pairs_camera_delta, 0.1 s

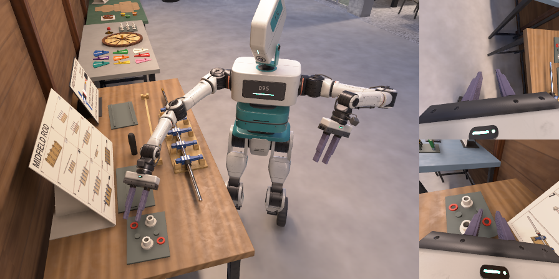R -292 292 1204, -20 93 -30, -97 -14 22, 37. L 454 82 1307, -31 91 27, -88 -18 -43, 40. Base. Camera 994, -2 -81 -59

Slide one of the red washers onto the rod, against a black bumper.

R: position x=+1 y=+10 z=+5 | L: position x=+0 y=+0 z=+0 | base forward=+0 left=+0 turn_left=+0.0
